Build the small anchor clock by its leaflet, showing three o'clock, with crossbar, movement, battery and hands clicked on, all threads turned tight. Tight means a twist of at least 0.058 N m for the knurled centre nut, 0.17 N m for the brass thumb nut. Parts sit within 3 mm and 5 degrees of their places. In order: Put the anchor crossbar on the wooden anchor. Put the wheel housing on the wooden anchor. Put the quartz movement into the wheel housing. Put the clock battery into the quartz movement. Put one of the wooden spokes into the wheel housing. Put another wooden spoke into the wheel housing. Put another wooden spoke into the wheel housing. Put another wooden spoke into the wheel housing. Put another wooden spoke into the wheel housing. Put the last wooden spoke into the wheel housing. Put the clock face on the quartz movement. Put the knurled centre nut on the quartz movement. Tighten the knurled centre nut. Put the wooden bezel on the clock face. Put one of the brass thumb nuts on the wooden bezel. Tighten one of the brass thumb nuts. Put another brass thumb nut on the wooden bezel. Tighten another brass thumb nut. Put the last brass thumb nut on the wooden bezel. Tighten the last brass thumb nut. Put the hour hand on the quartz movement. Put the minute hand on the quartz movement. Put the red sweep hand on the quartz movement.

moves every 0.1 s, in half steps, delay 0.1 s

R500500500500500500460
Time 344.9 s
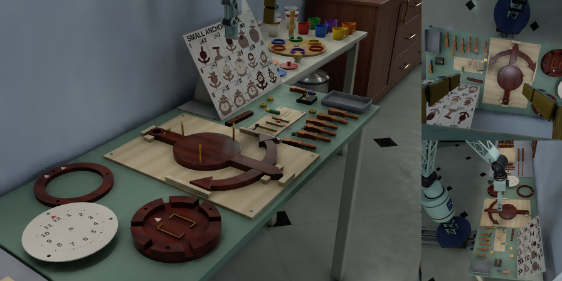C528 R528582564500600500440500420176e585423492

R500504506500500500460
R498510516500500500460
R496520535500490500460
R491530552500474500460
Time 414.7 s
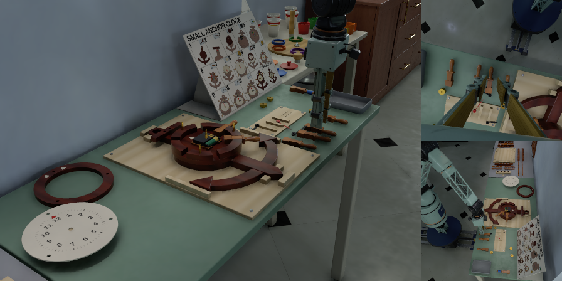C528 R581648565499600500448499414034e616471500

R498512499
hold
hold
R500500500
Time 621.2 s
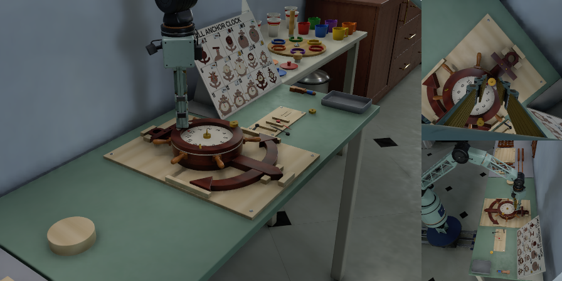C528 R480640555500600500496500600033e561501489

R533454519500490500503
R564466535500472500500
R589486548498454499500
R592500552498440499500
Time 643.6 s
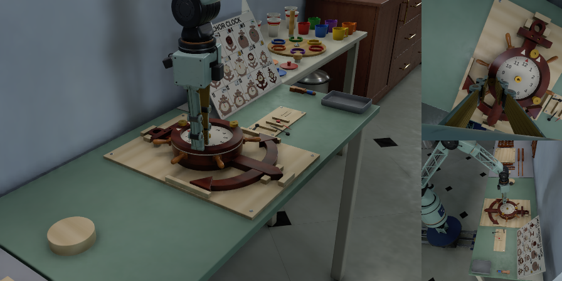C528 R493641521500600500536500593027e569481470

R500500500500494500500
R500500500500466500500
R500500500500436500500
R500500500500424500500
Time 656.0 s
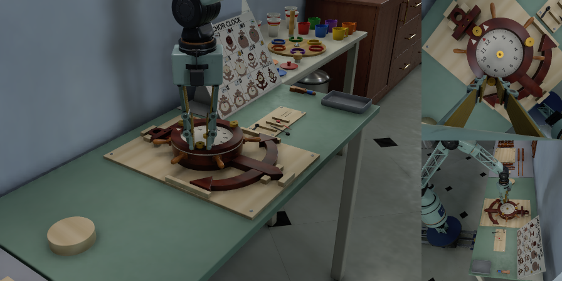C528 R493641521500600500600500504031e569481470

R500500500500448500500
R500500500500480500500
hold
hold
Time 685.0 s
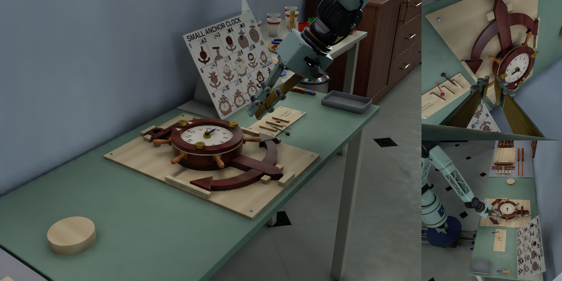C528 R535637558441580512420446473018e614469495

R527510514454566525500
R527508514453566529500
R526508516452568531500
R527510514452568531500
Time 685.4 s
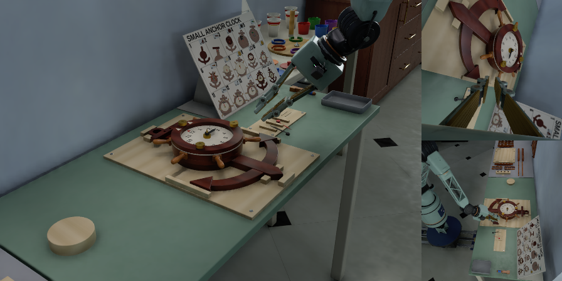C528 R540639561433573517435432535018e619471501

R527510514452566531500
R527510514453566534500
R525508514456564537500
R525512514461562536500
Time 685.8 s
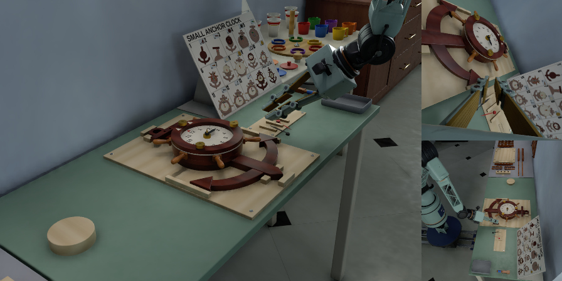C528 R546641564428564527482445581018e622475507

R529512515463560537500
R529512515464558538500
R535516520468556539500
R539520521473552539500
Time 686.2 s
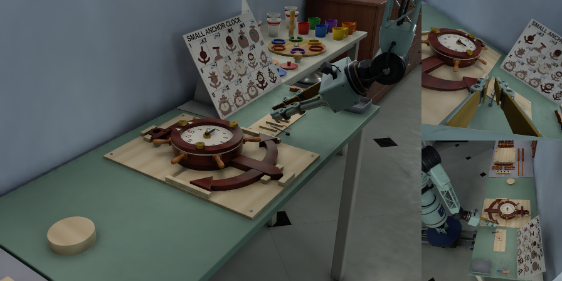C528 R553644567428554543535475590018e621481513

R541530522482540530500
R533536519491524518500
R519534511496510509500
R505526504
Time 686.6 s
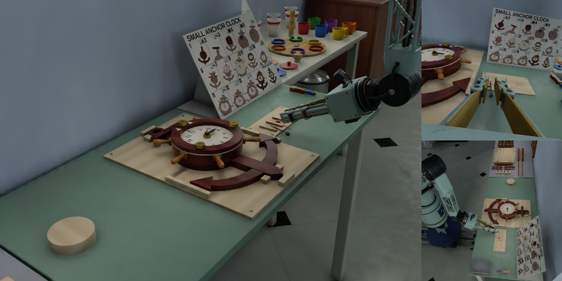C528 R561649572431547556563499578018e619492523

R498514499
R498504499
hold
hold
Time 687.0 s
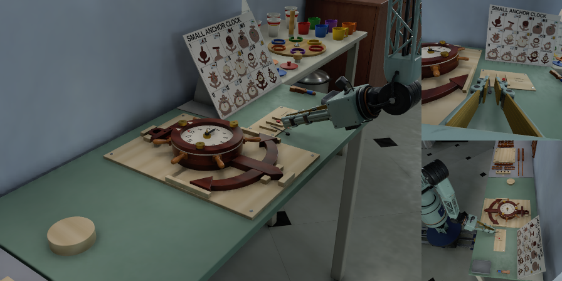C528 R562653572431545557564500577018e619496527

R500512500
R500522500
R500528500
R501524498
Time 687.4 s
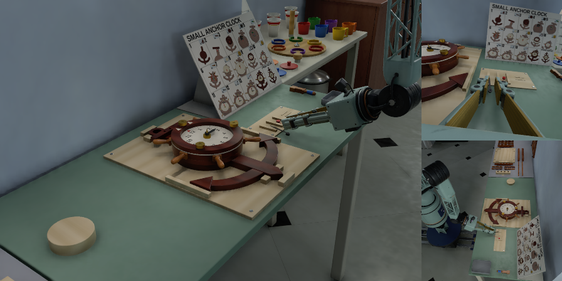C528 R562655573431546557564500577018e618499528

R500520500
R498516499
R500512500
hold
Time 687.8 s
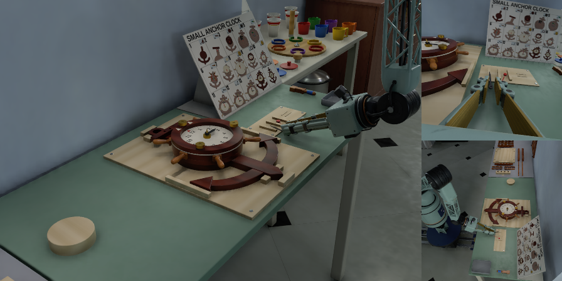C528 R562660572431545557564500577018e617503531

hold
R499500497500500500482
hold
R500500500
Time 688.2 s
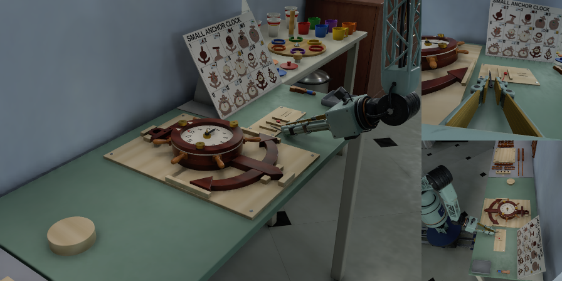C528 R562660572431545557564500577018e617504532

hold
hold
hold
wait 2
R500486500
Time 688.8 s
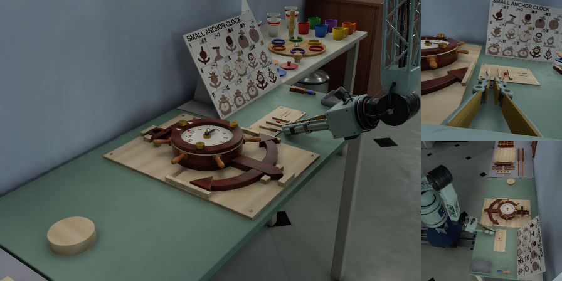C528 R562660572431545557564500577011e617504532

R500472500
R500458500501498498500
R500454500505494493500
R500462500516476480500
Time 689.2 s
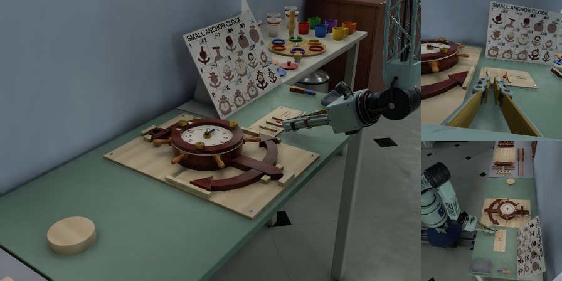C528 R562655572431545557563500577011e618499528

R500476500528458466500
R500486500534446460500
R503488497539444459500
R503492499542442462500
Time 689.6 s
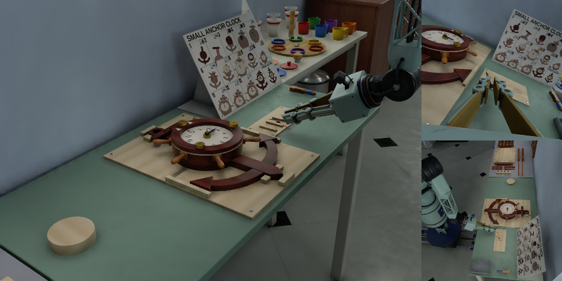C528 R561649572428550548538472588011e626489522

R503492499543440465500
R503492499546440468500
R503490499547440471500
R503492499548442473500
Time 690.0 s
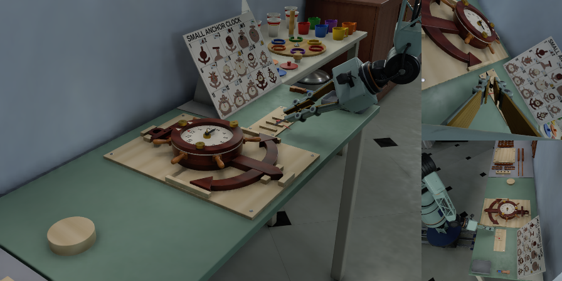C528 R562647572425557533488438578011e632484520

R503492497550440476500
R505494498550440480500
R507494498549440482500
R508498496548440486500
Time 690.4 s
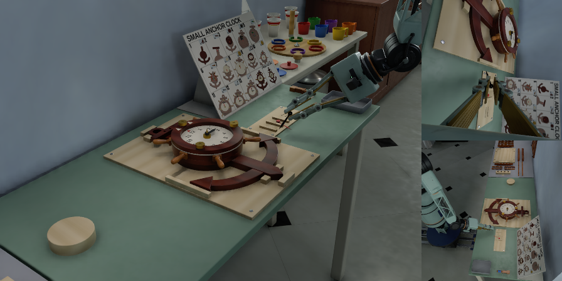C528 R563645571423560521448422534011e636482519

R506500496548438490500
R506502496546438496500
R508504496545438500500
R508504496545436506500
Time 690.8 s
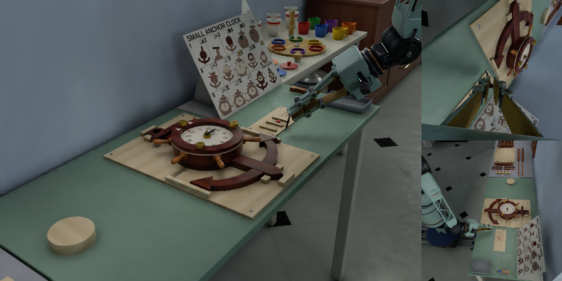C528 R564645570421561508439424477011e640483521

R506504496543434510500
R506506496544434514500
R505506498542434520500
R505506498538434525500
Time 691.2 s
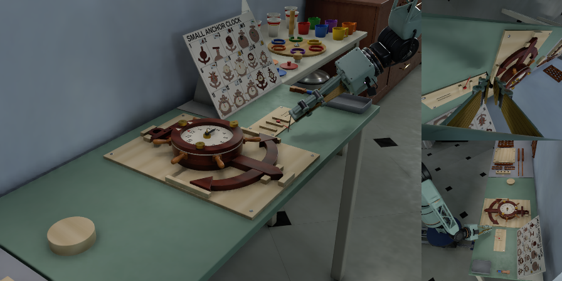C528 R566646569419558488467439428011e643491529

R504506495536432529500
R504508495535430532500
R503508497533426536500
R503508497530424539500
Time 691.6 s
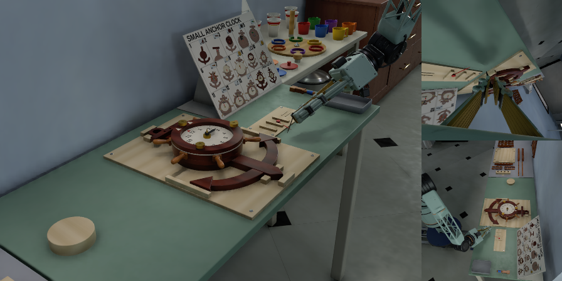C528 R567647569422550462521463409011e643505539

R504512495526426540500
R502518494516436536500
R501524496509450527500
R497524497503474516500
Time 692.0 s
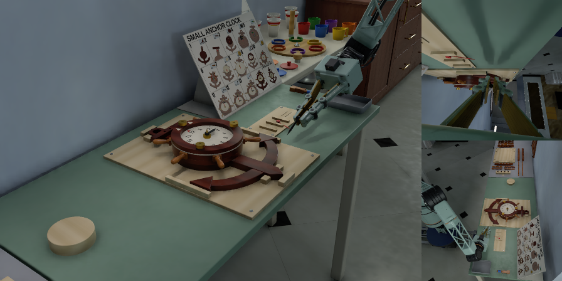C528 R569650568439542433572494431011e636524550

R496520499502492505500
R502514505514502492500
R508510512524502481500
R510502514533502474500
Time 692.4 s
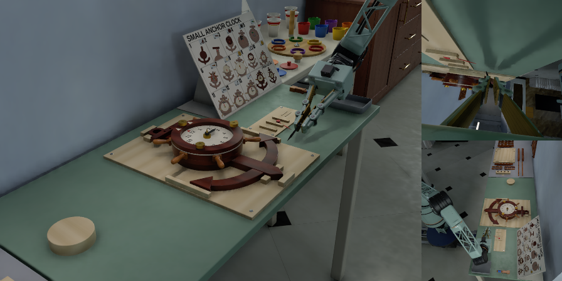C528 R569655568446542427580501440011e632531552

R509502516536500473500
R508502514534498472500
R508504514535498470500
R505506510534498472500
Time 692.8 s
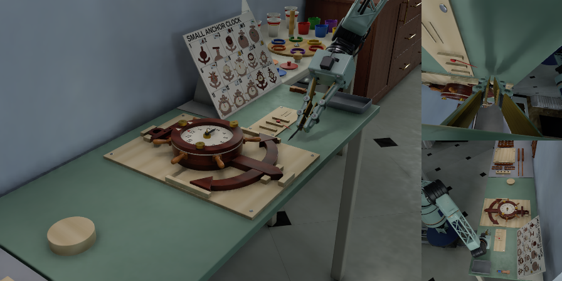C528 R572655571454565440580501439011e631514543

R505506508536500473500
R504508508537500471500
R502508505535500470500
R500508504535500470500
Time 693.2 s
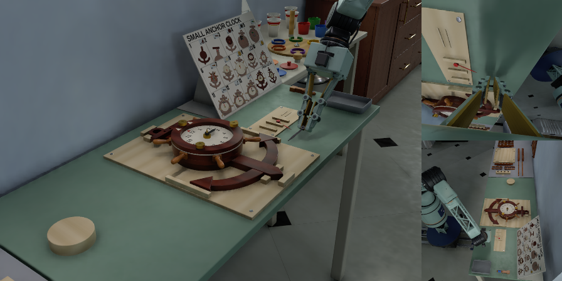C528 R573657574467585458580501440011e625500532

R501510503534500472500
R502510501534500472500
R500512500534498472500
R498512499534498472500
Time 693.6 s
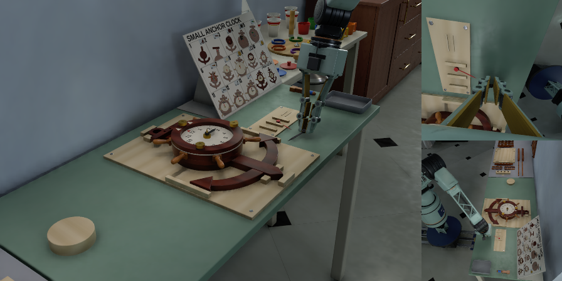C528 R574659575484597480579501439011e618489520

R496510499531500473500
R497506497521500484500
R496502499509500493500
hold
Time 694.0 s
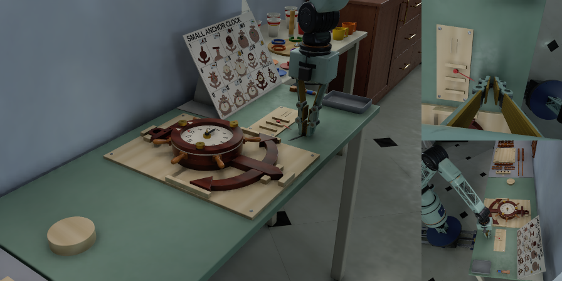C528 R574661574499600500580501440011e609483510

hold
R501502498498500499512
hold
hold
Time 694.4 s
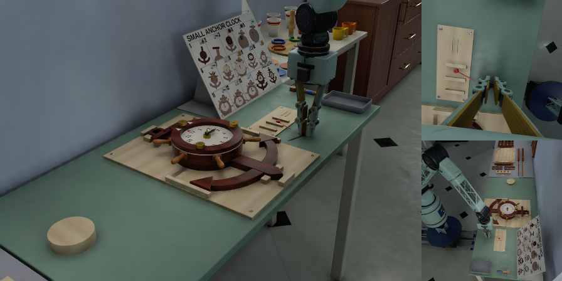C528 R573661574500600500580500440011e608484510

hold
hold
hold
R499502497500504500500
R496502492500506500490
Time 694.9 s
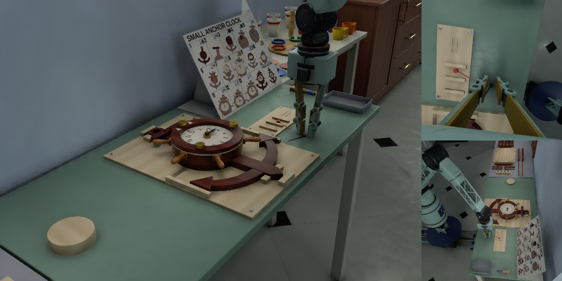C528 R573661574500600500580500440023e608484510

R496502492500504500477
R499502497
hold
hold
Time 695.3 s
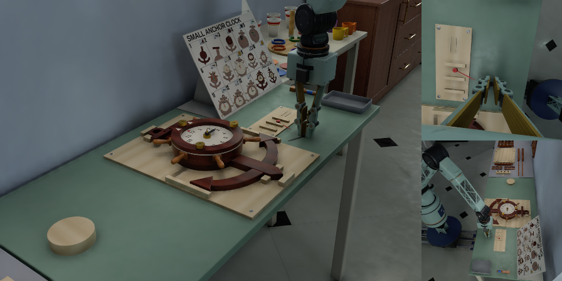C528 R573661573500600500578500438011e608483509

hold
R500488500
R498470499500502500500
R494444498500504500500
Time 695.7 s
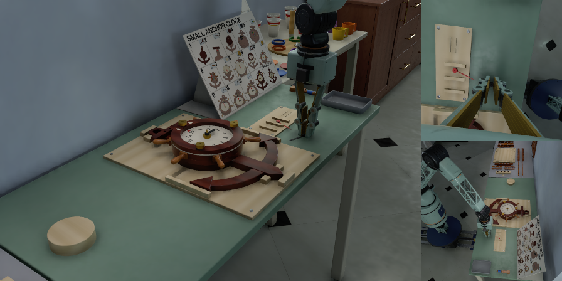C528 R573660573500600500578500438011e608483509

R485424494500510500500
R462412481498524499500
R434416471498538499500
R408438461499548497500
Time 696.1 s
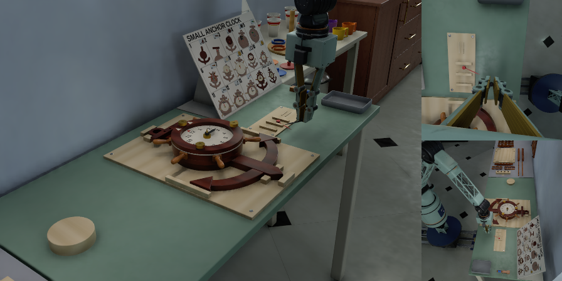C528 R569645571499600501572501430011e610474500

R391462455498554499500
R383482452497556501500
R382490449499556502500
R380492449499554504500
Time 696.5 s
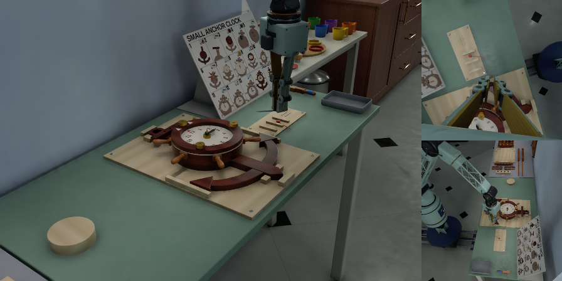C528 R547635562501600501539500408011e600472491

R380492449499554504500
R382492449499554504500
R384494450499552504500
R397498455499540504500
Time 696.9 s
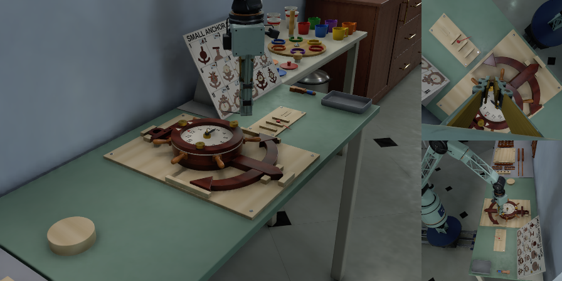C528 R522632551502600501498501400011e587476484

R412502462499526504500
R433512473500514504500
R456522481500506504500
R478524490
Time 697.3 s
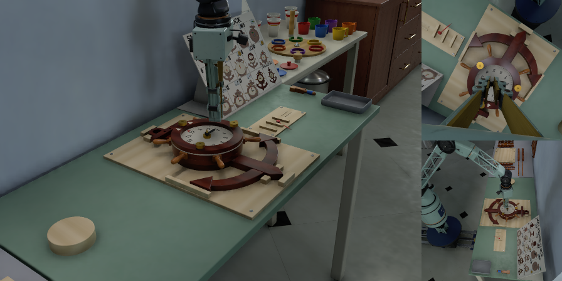C528 R502633543502600501476501403011e576481480

R494522498
R502514501499500502500
hold
hold
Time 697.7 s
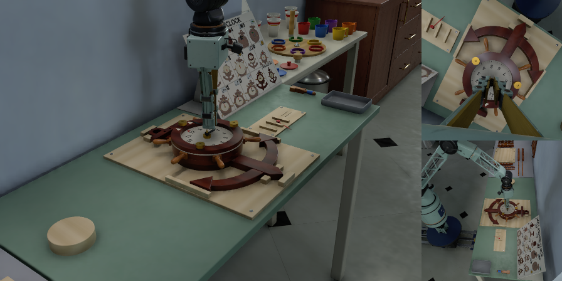C528 R500637542500600500475500403011e574483481

hold
R497502501
R497504501
R498508499
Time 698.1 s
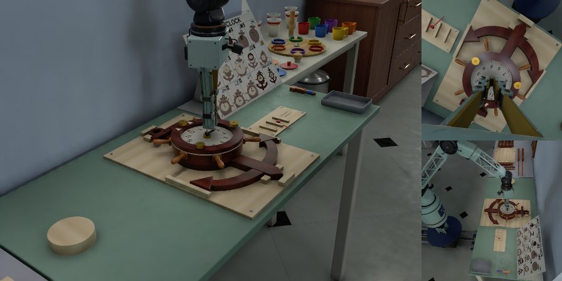C528 R500637542500600500475500403011e574483481

R500512500
R500514500
R500512500
R500506500
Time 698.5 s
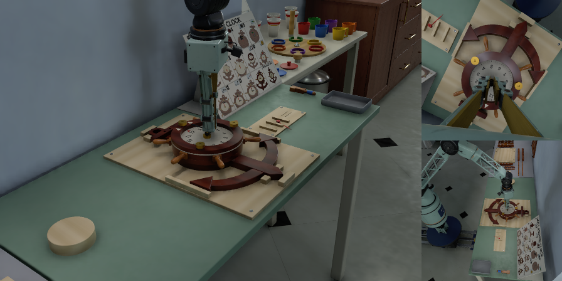C528 R500640542500600500475500403011e573484481

hold
hold
R500504500
R500508500
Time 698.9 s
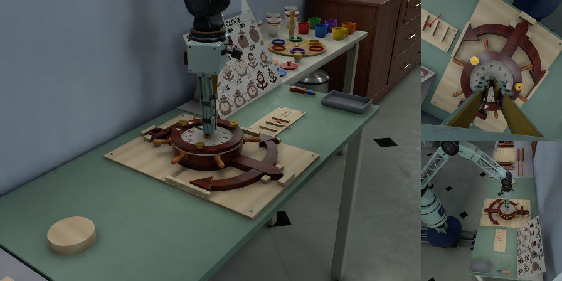C528 R500641542500600500475500403011e572485482

R500510500
R500510500
R500514500
R500518500
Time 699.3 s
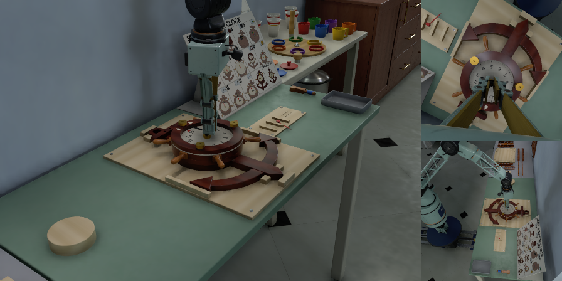C528 R500641542499600501475501403011e572485482

hold
hold
R500508500
R500502500
R500500500
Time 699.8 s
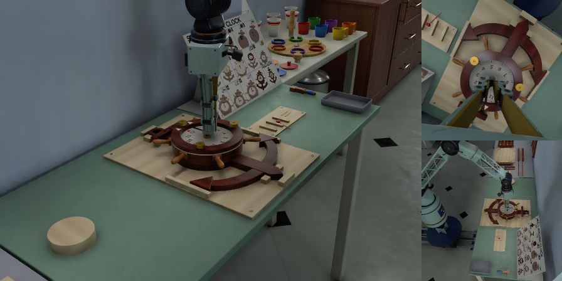C528 R500641542500600501475501403011e572485482

hold
hold
R500500500500500500511
hold
hold
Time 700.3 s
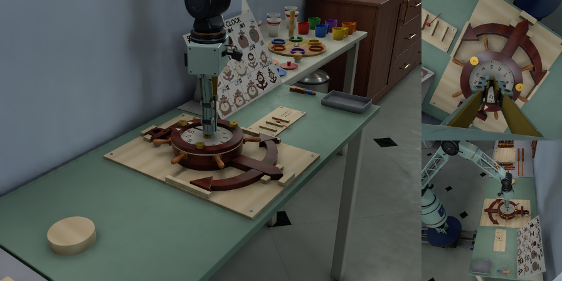C528 R500641542500600501475501403011e572485482

hold
hold
hold
R500488500
R501474503
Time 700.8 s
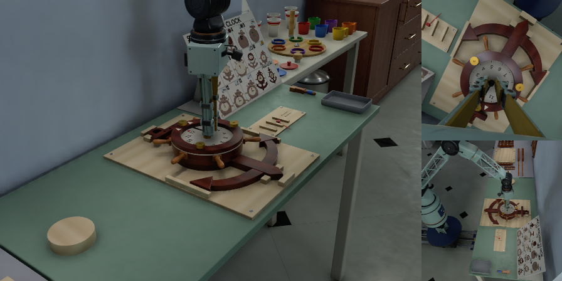C528 R500641542500600500475500403022e572485482

R511458511499504502500
R523454524497512501496
R546466543493532502500
R562486562490554505500
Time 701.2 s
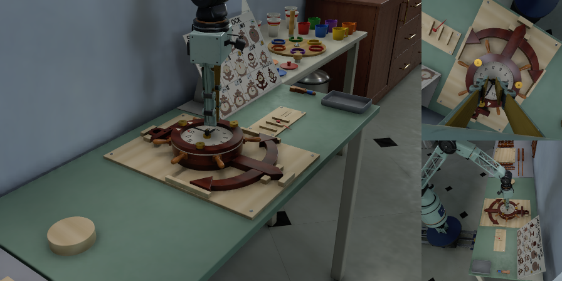C528 R502633544499600500471500404022e576481481

R572500570485570505500
R570506565484580503500
R568512564481582499500
R568514564479578499500
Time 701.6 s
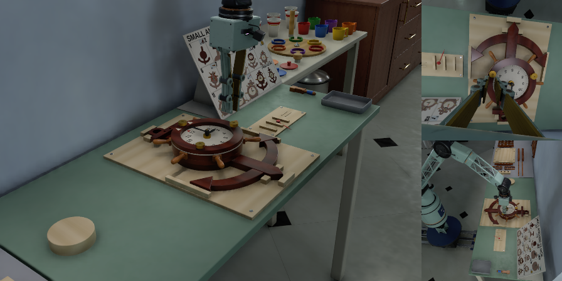C528 R516632558494600492429490430018e587481492

R567514566477576498500
R566514563475574497500
R566512563475574497500
R566516563474576496500
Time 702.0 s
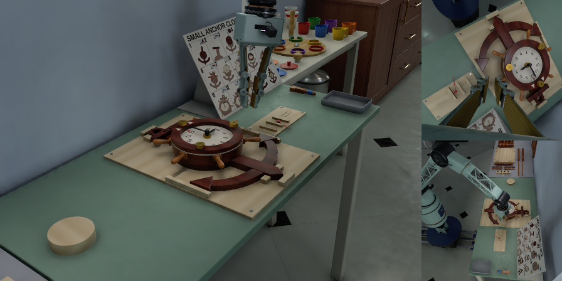C528 R531635572488597480402484484018e597487507

R566516563469576497500
R566522563467572496500
R562532562470558495500
R556544555476542495500
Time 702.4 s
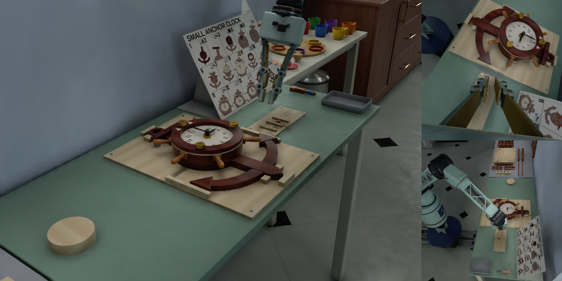C528 R545638586476592469410491543018e609496522

R539554538486524497500
R521552519494510500500
R505540504
R501528503
